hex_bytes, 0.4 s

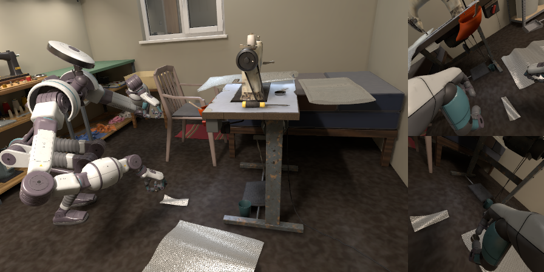R -345 866 1297, -6 100 3, 96 5 26, 7, tips 24 38 133, 26 76 136, 9 56 79. L -374 528 1625, -9 100 1, -98 -9 17, 14, tips 24 -34 133, 26 -82 135, 8 -55 93. Base. Camera 1132, -3 39 92, 100 8 0

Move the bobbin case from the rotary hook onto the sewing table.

8088AE37183F81A8ADFFF8008008008008008008008008008047F87F9800800800E19800800800800800800800800800800800800
